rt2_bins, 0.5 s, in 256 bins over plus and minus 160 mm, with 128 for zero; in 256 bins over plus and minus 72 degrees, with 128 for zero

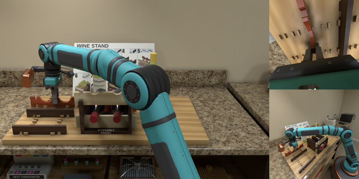R 752 476 949, 0 0 -100, -98 19 0, 12. Camera -464 342 1450, 92 -17 -36, -19 -98 0

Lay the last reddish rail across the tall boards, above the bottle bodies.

0 119 94 197 128 128 128 255
